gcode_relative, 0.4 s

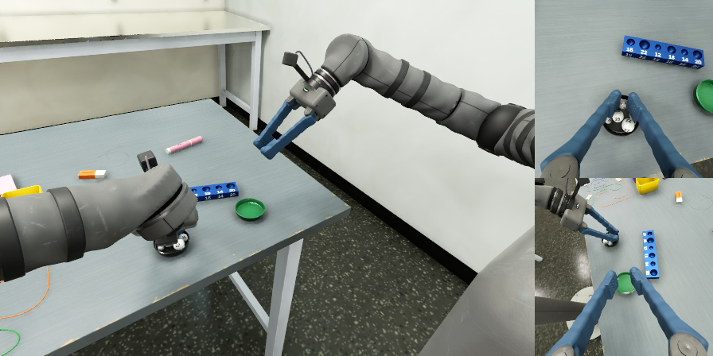R 560 -111 159, 8 72 -69, 99 -16 -6, 22. L 558 110 31, 59 -18 -79, -29 -96 0, 11. Camera 94 215 487, 66 -48 -58, -55 -83 6

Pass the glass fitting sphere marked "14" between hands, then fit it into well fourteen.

T2 G91 G1 X2.9 Y-2.1 Z20.2 A-6.7 B1.1 C2.0 S10.1
